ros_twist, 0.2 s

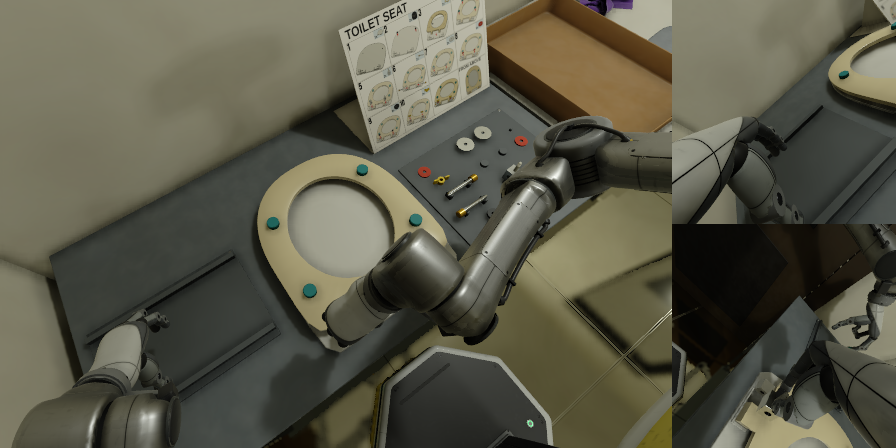R 390 147 102, 20 -19 -96, 3 98 -19, 0, tips 17 39 134, 18 58 136, 7 48 68, -11 47 60. L 535 456 102, 0 -1 -100, -98 18 0, 83, tips 10 -1 134, 25 -101 135, 7 -101 136, -11 -43 71. Base. Camera 295 226 711, 40 -22 -89, -56 -83 -4

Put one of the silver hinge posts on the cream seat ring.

right_twist: {linear: {x: -0.004, y: 0.052, z: -0.033}, angular: {x: -0.01, y: 0.01, z: 0.12}}
right_gripper: {position: 0.000}
right_thumb: {thumb_x: 0.000, thumb_y: 0.000, thumb_z: 0.000}
right_index: {index_x: 0.000, index_y: 0.000, index_z: 0.000}
right_middle: {middle_x: 0.000, middle_y: 0.000, middle_z: 0.000}
right_ring: {ring_x: 0.000, ring_y: 0.000, ring_z: 0.000}
left_twist: {linear: {x: 0.000, y: 0.000, z: 0.000}, angular: {x: 0.00, y: 0.00, z: 0.00}}
left_gripper: {position: 0.084}
left_thumb: {thumb_x: 0.000, thumb_y: 0.000, thumb_z: 0.000}
left_index: {index_x: 0.000, index_y: 0.000, index_z: 0.000}
left_middle: {middle_x: 0.000, middle_y: 0.000, middle_z: 0.000}
left_ring: {ring_x: 0.000, ring_y: 0.000, ring_z: 0.000}
cmd_vel: {linear: {x: 0.000, y: 0.000}, angular: {z: 0.00}}
